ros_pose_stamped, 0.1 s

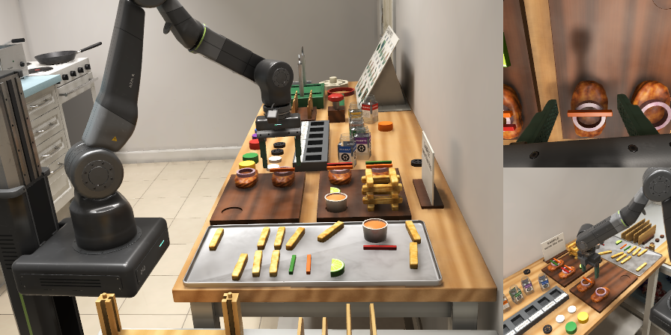R 465 222 87, 0 0 -100, -99 -12 0, 74. Base. Camera 698 -1141 580, -21 92 -34, 98 19 -9
pose: {position: {x: 0.4648, y: 0.2224, z: 0.0870}, orientation: {x: -0.748, y: 0.664, z: -0.002, w: 0.001}}
gripper: {position: 0.0744}
base: {forward: 0.0000, left: 0.0000, turn_left: 0.000}

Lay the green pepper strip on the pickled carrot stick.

pose: {position: {x: 0.4737, y: 0.1760, z: 0.0952}, orientation: {x: -0.795, y: 0.606, z: -0.001, w: 0.000}}
base: {forward: -0.0002, left: -0.0001, turn_left: 0.000}
